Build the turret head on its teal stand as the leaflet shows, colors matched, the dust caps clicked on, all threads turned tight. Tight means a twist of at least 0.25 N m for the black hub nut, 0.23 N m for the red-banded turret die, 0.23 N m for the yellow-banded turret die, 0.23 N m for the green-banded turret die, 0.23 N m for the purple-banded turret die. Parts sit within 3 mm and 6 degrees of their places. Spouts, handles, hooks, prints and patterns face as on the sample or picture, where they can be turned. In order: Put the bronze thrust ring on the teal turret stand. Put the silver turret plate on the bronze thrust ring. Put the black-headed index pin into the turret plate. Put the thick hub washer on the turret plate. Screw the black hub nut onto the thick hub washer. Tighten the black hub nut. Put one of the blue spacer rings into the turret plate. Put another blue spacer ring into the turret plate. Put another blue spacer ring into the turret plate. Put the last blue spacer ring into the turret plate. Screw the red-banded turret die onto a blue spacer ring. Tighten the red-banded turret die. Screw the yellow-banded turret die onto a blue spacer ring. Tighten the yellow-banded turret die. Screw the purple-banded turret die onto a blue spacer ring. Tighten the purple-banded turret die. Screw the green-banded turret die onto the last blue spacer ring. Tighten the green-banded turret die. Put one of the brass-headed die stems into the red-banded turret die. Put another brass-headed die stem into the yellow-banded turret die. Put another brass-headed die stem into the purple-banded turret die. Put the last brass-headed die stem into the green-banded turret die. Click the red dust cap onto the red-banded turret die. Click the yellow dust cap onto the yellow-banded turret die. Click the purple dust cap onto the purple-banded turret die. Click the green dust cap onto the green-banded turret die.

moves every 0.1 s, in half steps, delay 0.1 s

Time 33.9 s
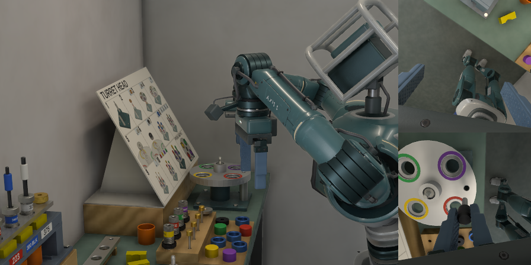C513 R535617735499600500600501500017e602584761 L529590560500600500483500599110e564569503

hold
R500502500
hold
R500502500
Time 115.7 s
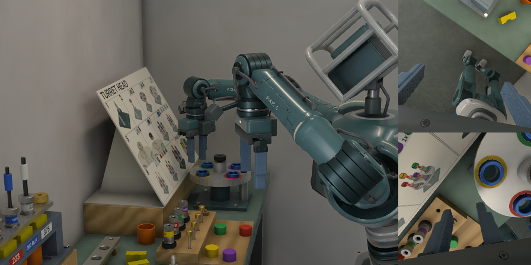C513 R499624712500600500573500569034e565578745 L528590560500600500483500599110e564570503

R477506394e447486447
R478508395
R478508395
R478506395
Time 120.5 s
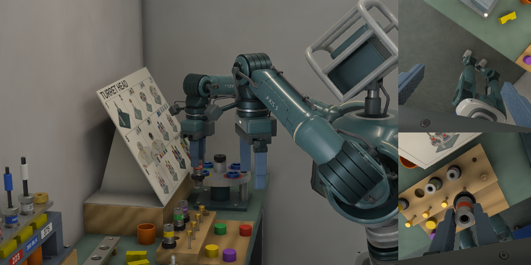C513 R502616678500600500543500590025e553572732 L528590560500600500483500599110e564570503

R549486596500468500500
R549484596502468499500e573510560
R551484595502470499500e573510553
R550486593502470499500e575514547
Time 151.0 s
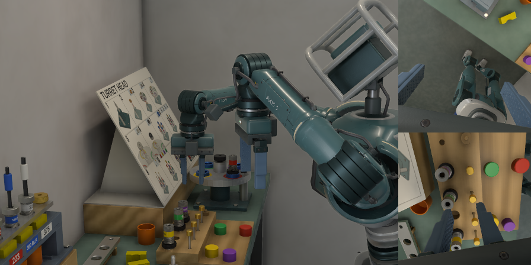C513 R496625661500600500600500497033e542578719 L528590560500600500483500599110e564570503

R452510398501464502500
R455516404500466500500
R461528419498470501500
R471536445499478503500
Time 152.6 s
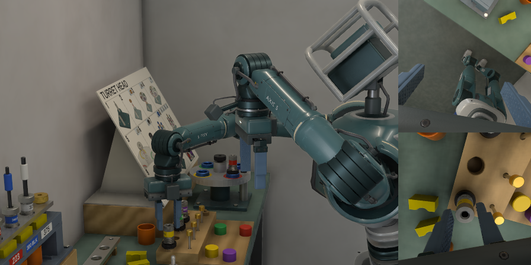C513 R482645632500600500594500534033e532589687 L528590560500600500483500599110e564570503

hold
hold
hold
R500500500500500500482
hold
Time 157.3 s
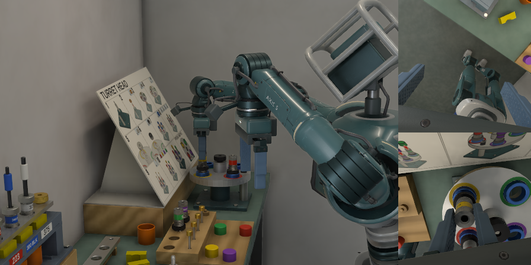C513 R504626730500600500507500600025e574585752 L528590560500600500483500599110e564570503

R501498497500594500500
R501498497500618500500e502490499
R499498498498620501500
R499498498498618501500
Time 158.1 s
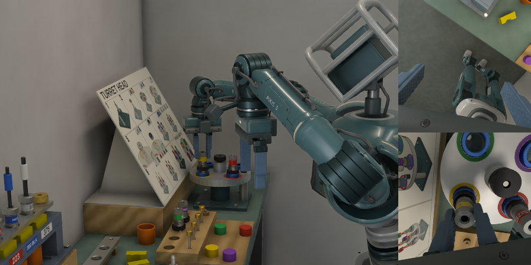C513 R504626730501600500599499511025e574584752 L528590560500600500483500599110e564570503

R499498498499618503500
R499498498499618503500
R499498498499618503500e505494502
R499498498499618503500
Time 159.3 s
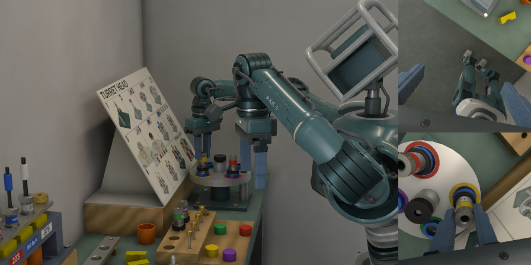C513 R504626730500600500422500437025e575581752 L528590560500600500483500599110e564570503

R499498498498618501500
R499498498498618501500
R499498498499618503500
R499498498501620502500e501488497
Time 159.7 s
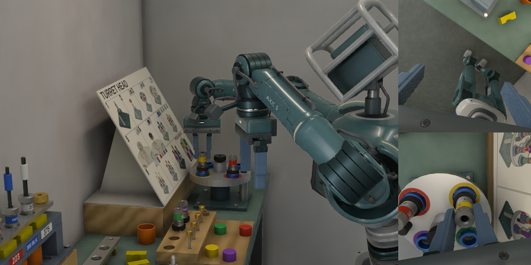C513 R504627730501600500401501517025e574580752 L528590560500600500483500599110e564570503

R499498498501610502500
R500498500499570503500
R500496500499528503500
hold
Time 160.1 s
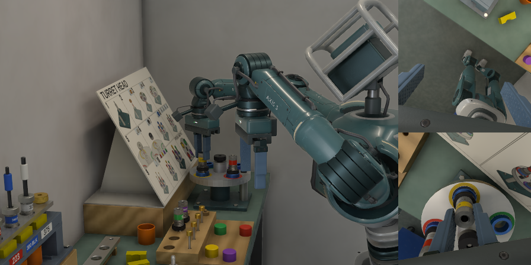C513 R504627730501600500437501578025e575578751 L528590560500600500483500599110e564570503

hold
R499498498501450502510
R499498498501400502509
R502500499502378499500
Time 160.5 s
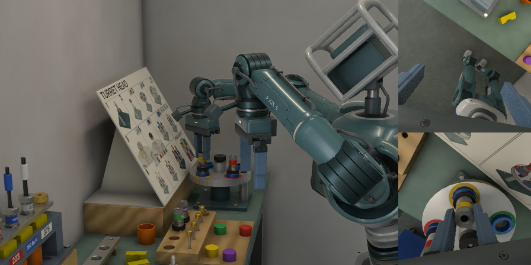C513 R504626730500600500430500571029e575578751 L528590560500600500483500599110e564570503

R501502502502378499500
R501502502502376499500e501504502
R500500500500376500500
R500500500500376500500
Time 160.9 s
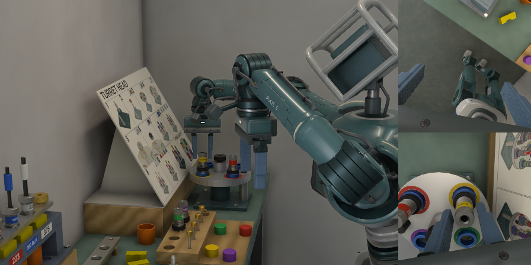C513 R504626730500600501400500491034e575580752 L528590560500600500483500599110e564570503

R500502500502376499500
R500500500502376499500e500500500
R500500500502376499500
R500500500500376500500
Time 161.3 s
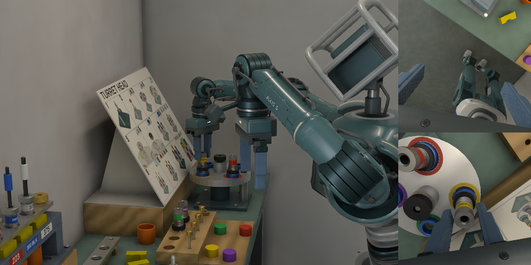C513 R504626730500600501446500416034e575581752 L528590560500600500483500599110e564570503

R500500500500376500500
R500500500502376499500
R500500500502376499500e500502500
R499500498499376498500
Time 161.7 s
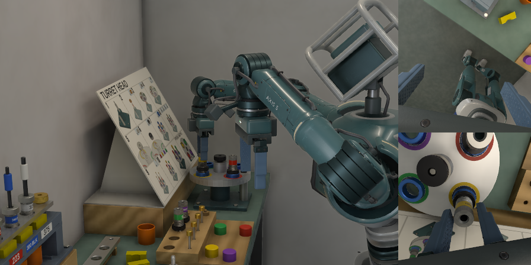C513 R504626730499600500532500405034e575583752 L528590560500600500483500599110e564570503

R500500500499376498500
R500500500502376499500
R500500500502376499500e500502500
R500500500500376500500
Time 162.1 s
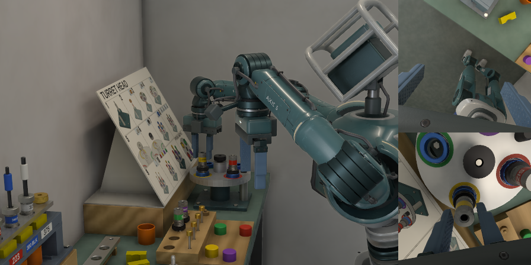C513 R504626730500600500594500465034e574584752 L528590560500600500483500599110e564570503

R500500500500376500500
R500500500502376499500
R500500500502376499500e499496498
R500500500500378500500
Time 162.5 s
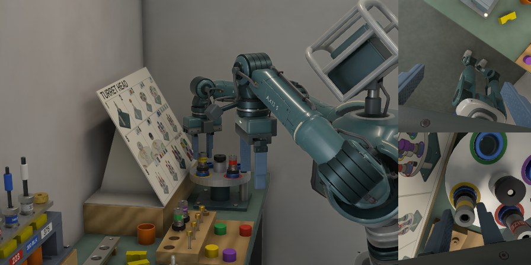C513 R504626730500600500585500552034e574585752 L528590560500600500483500599110e564570503

R500500500500394500482
R501500502500474500500
R500500500500564500500
R499500498500614500500
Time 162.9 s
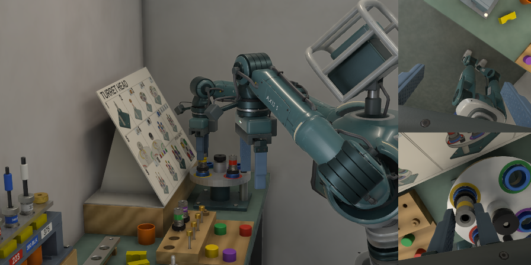C513 R504626730500600500540500592025e574584752 L528590560500600500483500599110e564570503

R499500498498626501500
R499500498498626501500e503494501
R499500498498624501500
R499500498498624501500
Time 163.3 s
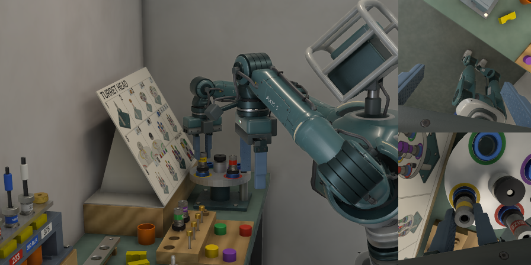C513 R504627730500600500595500530025e574584752 L528590560500600500483500599110e564570503

R499500498498624501500e504492500
R499500498499624503500
R499500498499624503500
R499500498499624503500
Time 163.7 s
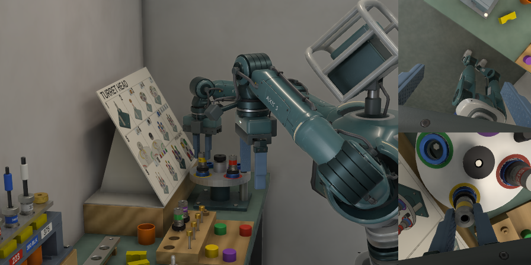C513 R504627730501600500583499445025e574582752 L528590560500600500483500599110e564570503

R499500498499622503500
R499500498500622504500
R499500498500626504500e505490502
R499500498502626503500
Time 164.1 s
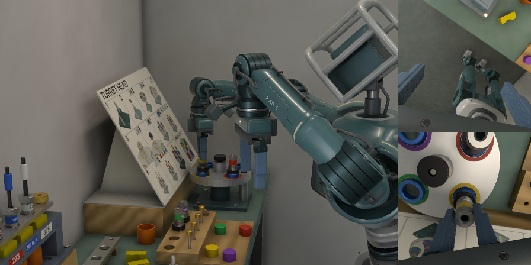C513 R504627730501600500510500400025e574582752 L528590560500600500483500599110e564570503

R499500498501624502500
R499500498501624502500
R499498498501626502500
R499498498501626502500e501488497
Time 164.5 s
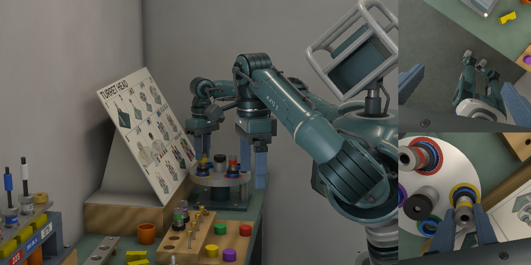C513 R504627730500600500428500430025e574581752 L528590560500600500483500599110e564569503

R499498498501624502500
R499498498501624502500
R499498498501624502500
R499498498501624502500
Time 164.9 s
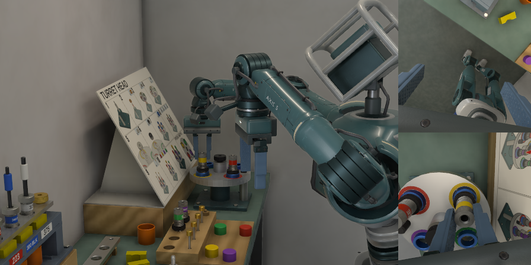C513 R504627730501600500401501513025e575580752 L528590560500600500483500599110e564570503

R499498498501616502500
R499498498501574502500
R499498498501530502500
hold
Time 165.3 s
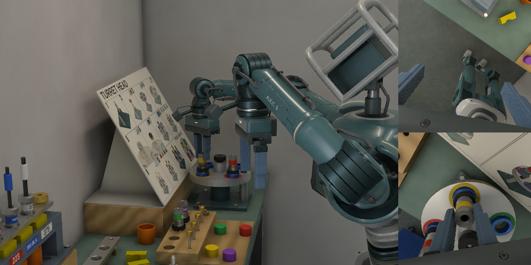C513 R504627730501600500437501578025e575579752 L528590560500600500483500599110e564570503

hold
R499498498501450502510e502494499
R499498498503400501509
R500500500503376501500
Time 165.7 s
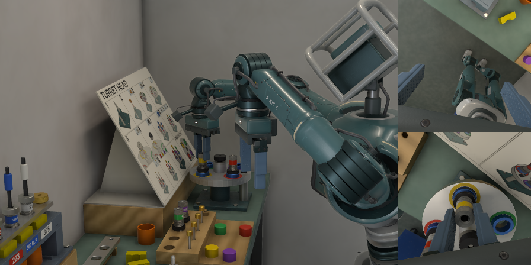C513 R504627730501600500430501571029e575579751 L528590560500600500483500599110e564570503

R501500502502376499500
R501500502500376500500
R500500500500376500500
R500500500500376500500e501502502
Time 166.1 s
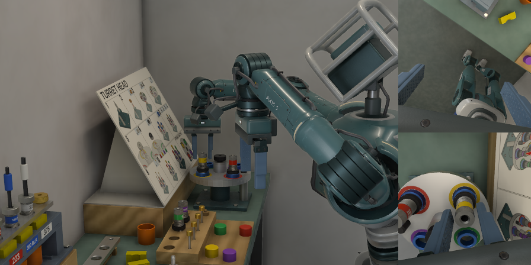C513 R504627730500600500401500490034e575580752 L528590560500600500483500599110e564570503

R500502500502376499500
R500500500502374499500
R500500500502376499500
R500500500500378500500
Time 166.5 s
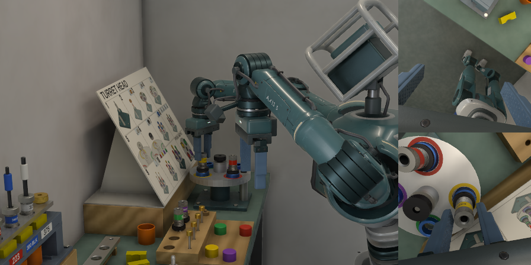C513 R504627730500600500446500416034e575581752 L528590560500600500483500599110e564570503

R500500500500376500500e503498501
R500500500500376500500
R500498500502376499500
R500502500502376499500
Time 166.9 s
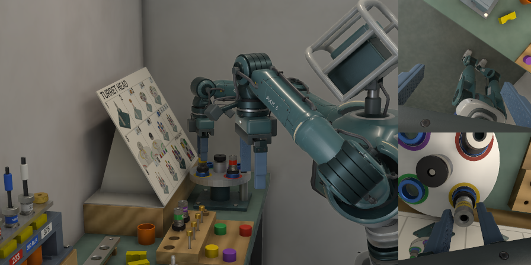C513 R504627730499600500531500405034e575582752 L528590560500600500483500599110e564570503

R500502500502376499500
R500500500500374500500
R500500500499376498500e500502500
R500500500502376499500
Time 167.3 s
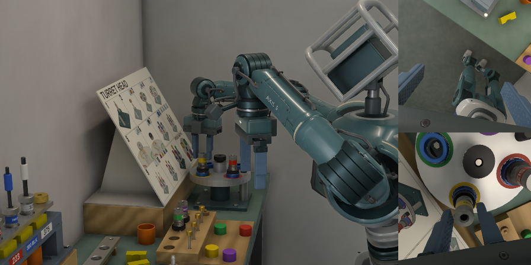C513 R504627730499600500594500465034e574584752 L528590560500600500483500599110e564570503

R500498500502374499500
R500500500502374499500
R500500500500376500500
R500500500500376500500e500500500
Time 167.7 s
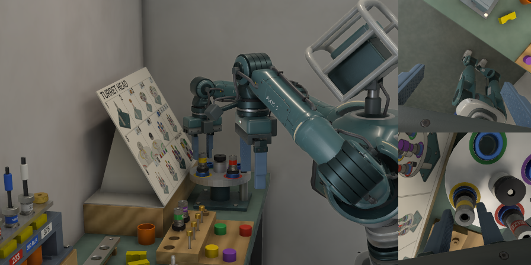C513 R504627730500600500586500551034e574584752 L528590560500600500483500599110e564570503

R500500500502392499482
R500500500502474499500
R500502500500566500500
R499500498498614501500
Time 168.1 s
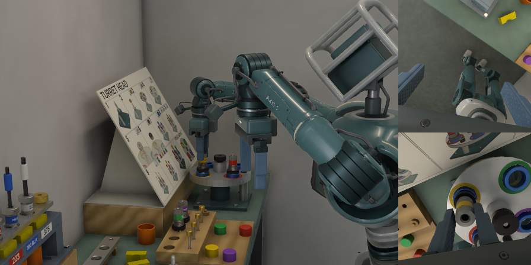C513 R504627730500600500540500592025e574585752 L528590560500600500483500599110e564570503

R499500498498622501500e502490499
R499500498498624501500
R499500498498626501500
R499500498499624503500
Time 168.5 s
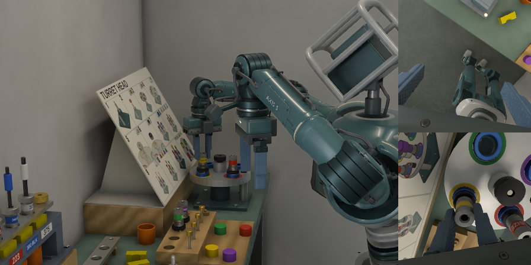C513 R504627730501600500595499531025e574583752 L528590560500600500483500599110e564570503

R499500498499624503500
R499500498499624503500
R499500498499626503500e505492502
R499500498500624504500
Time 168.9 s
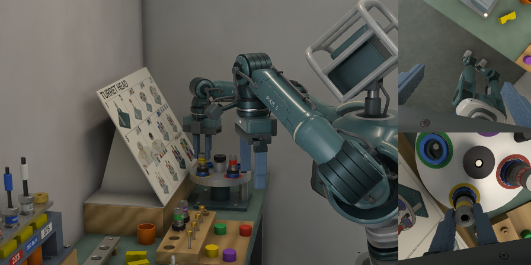C513 R504627730501600500583499445025e574583752 L528590560500600500483500599110e564570503

R499500498500624504500
R499500498500622504500
R499500498499624503500e504490500
R499500498501624502500
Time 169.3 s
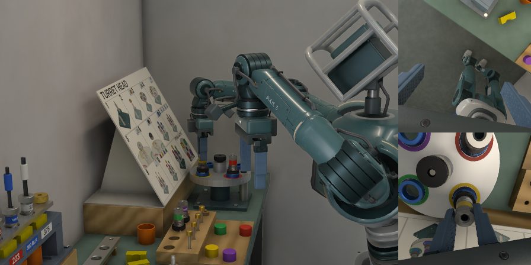C513 R504627730500600500509500400025e574582752 L528590560500600500483500599110e564570503

R499500498501624502500
R499500498501624502500
R499500498501626502500
R499500498501624502500
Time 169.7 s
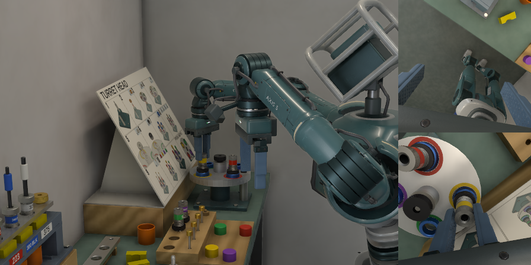C513 R504627730500600500428500431025e574581752 L528590560500600500483500599110e564570503

R499500498501624502500e502490499
R499500498501626502500
R499500498501624502500
R499500498501624502500
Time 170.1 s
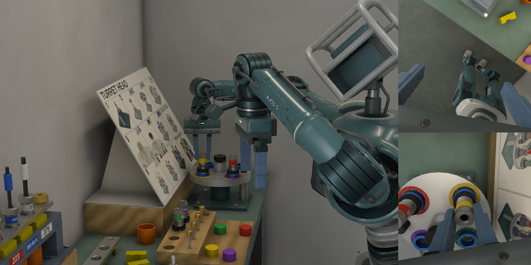C513 R504627730501600500401501513025e574580752 L528589560500600500483500599110e564569503

R499500498501616502500
R499500498501576502500
hold
hold
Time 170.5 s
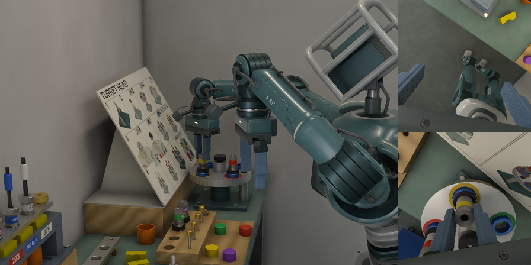C513 R504627730501600500437501578025e574579752 L528590560500600500483500599110e564569503

R499500498501500502500
hold
hold
R499500498501450502510e502494499
R499500498503400501509
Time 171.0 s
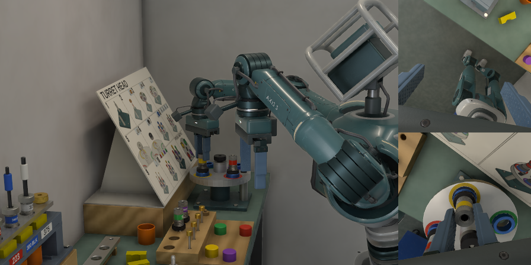C513 R504627730501600500437501578026e575579752 L528590560500600500483500599110e564569503

R500498500503376501500
R501500502500376500500
R501500502500376500500
R500500500502376499500
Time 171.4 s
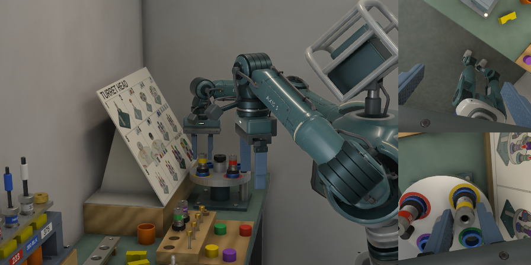C513 R504627730500600500400500501034e575580752 L528590560500600500483500599110e564570503

R500500500502376499500e500500500
R500502500500376500500
R498500501500376500500
R500500500502376499500
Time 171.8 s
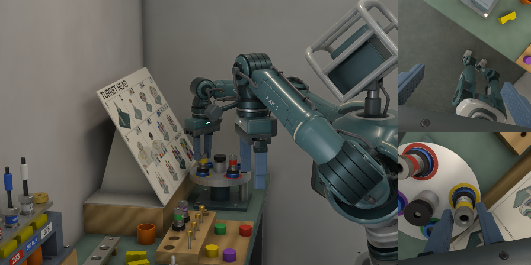C513 R504627730499600500436500423034e575581752 L528590560500600500483500599110e564570503

R500500500502376499500
R500500500500374500500
R500500500499376498500e500500500
R500500500500378500500
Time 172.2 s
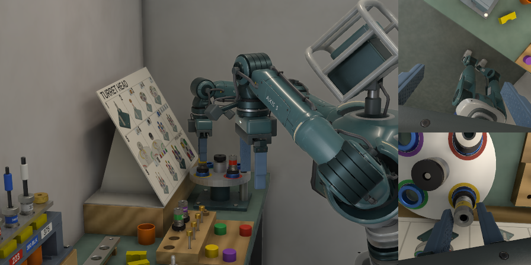C513 R504627730499600500521500402034e575583752 L528590560500600500483500599110e564570503

R499500498500376500500
R500500500502376499500
R500500500502376499500
R500500500502376499500e500500500
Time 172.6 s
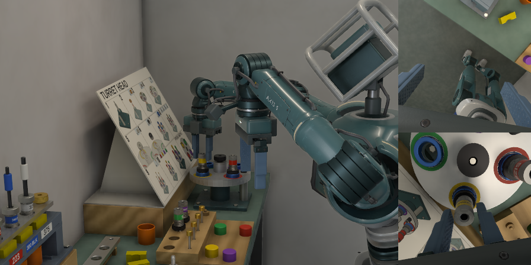C513 R504627730500600500589500455034e574583752 L528590560500600500483500599110e564570503

R500500500500376500500
R500498500500376500500
R500500500502376499500
R500500500502376499500
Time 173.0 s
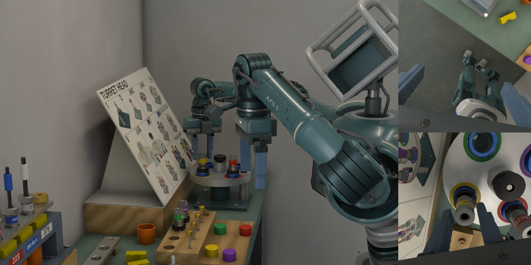C513 R504627730500600499591500542034e574584752 L528590560500600500483500599110e564570503

R500502500501376497500e499498498
R500500500499392498482
R500500500500474500500
R500500500500564500500
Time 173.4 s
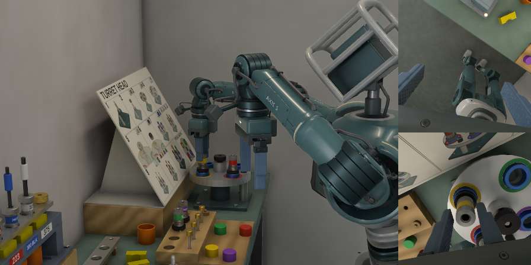C513 R504627730501600499535500594030e574584752 L528590560500600500483500599110e564570503

R501502497498612501500
R501502497498622501500
R501502497498622501500e503494501
R499502498498622501500
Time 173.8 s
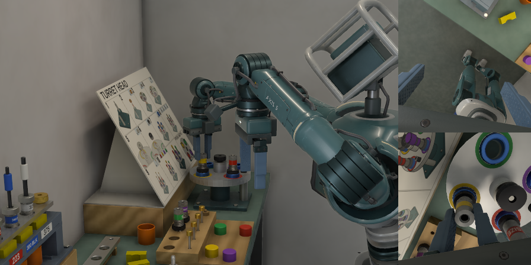C513 R504627730501600500591500542025e574585752 L528590560500600500483500599110e564570504

R499502498498624501500
R499500498499622503500
R499500498499622503500e505494502
R499500498499622503500
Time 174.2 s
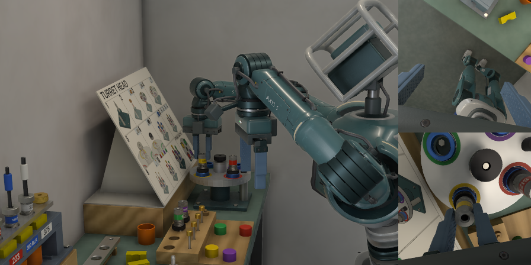C513 R504627730501600500590499457025e574584752 L528590560500600500483500599110e564570503

R499500498499622503500
R499500498499622503500
R499500498500620504500e505492502
R499500498502622503500
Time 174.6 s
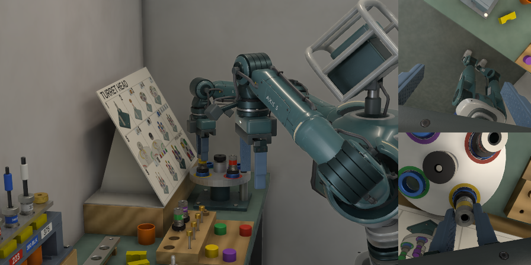C513 R504627730501600500524499403025e574583752 L528590560500600500483500599110e564570503

R499500498501622502500
R499500498501624502500
R499500498501622502500
R499500498501622502500e502492499
